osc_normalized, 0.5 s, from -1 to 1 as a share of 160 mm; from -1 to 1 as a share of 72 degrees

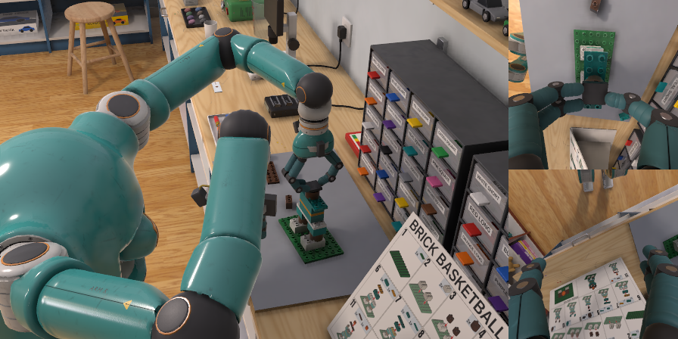R 366 -102 278, 0 1 -100, 9 100 1, 126, tips 0 -75 146, 12 74 147, -12 74 147. L 472 273 156, 3 -2 -100, 91 42 2, 25, tips 0 23 130, 12 -19 130, -12 -19 131. Base. Camera 446 -827 955, -8 82 -57, 100 9 -1

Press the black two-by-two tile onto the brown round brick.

[0.000, 0.000, 0.000, 0.000, 0.000, 0.000, -1.00, 0.000, 0.000, 0.000, 0.000, 0.000, 0.000, 0.000, 0.000, 0.000, -0.004, 0.005, -0.021, 0.000, 0.000, 0.000, 0.84, 0.000, 0.000, 0.000, 0.000, 0.000, 0.000, 0.000, 0.000, 0.000, 0.000, 0.000, 0.000]
